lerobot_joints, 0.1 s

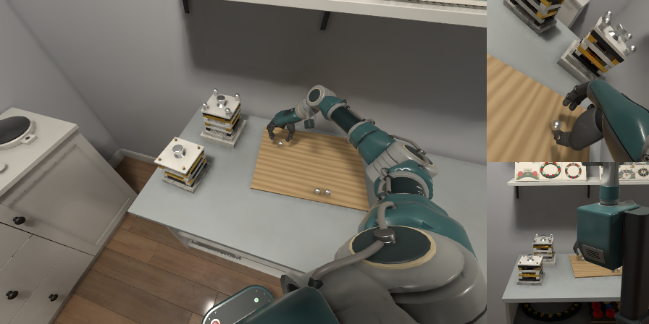R joints 35 57 -32 62 95 -64 -62, 561 -422 69, -1 0 -100, 70 71 -1, 45, tips 15 17 125, 23 77 126, 6 76 125, -10 40 66, -21 39 60. Torso joints 760. Base. Head -26 54. Camera 119 -39 672, 53 -26 -81, -44 -90 0
{"j1.pos": 35.1, "j2.pos": 56.7, "j3.pos": -32.4, "j4.pos": 62.2, "j5.pos": 94.8, "j6.pos": -64.2, "j7.pos": -62.0, "grip.pos": 47, "thumb_x.pos": 15.2, "thumb_y.pos": 16.7, "thumb_z.pos": 124.8, "index_x.pos": 23.5, "index_y.pos": 76.8, "index_z.pos": 125.7, "middle_x.pos": 6.2, "middle_y.pos": 76.4, "middle_z.pos": 125.2, "ring_x.pos": -10.0, "ring_y.pos": 40.5, "ring_z.pos": 66.4, "little_x.pos": -21.3, "little_y.pos": 39.3, "little_z.pos": 59.9, "t1.pos": 760.2, "forward.pos": 0.0, "left.pos": 0.0, "turn_left.pos": 0.0, "pan.pos": -26.3, "tilt.pos": 53.6}

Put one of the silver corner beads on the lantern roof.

{"j1.pos": 35.1, "j2.pos": 55.8, "j3.pos": -32.5, "j4.pos": 60.2, "j5.pos": 94.6, "j6.pos": -64.1, "j7.pos": -64.0, "grip.pos": 46, "thumb_x.pos": 15.9, "thumb_y.pos": 16.7, "thumb_z.pos": 124.7, "index_x.pos": 22.6, "index_y.pos": 76.9, "index_z.pos": 125.9, "middle_x.pos": 6.3, "middle_y.pos": 76.3, "middle_z.pos": 125.2, "ring_x.pos": -10.2, "ring_y.pos": 40.5, "ring_z.pos": 66.6, "little_x.pos": -21.0, "little_y.pos": 39.3, "little_z.pos": 60.0, "t1.pos": 760.3, "forward.pos": 0.0, "left.pos": 0.0, "turn_left.pos": 0.0, "pan.pos": -26.3, "tilt.pos": 53.6}
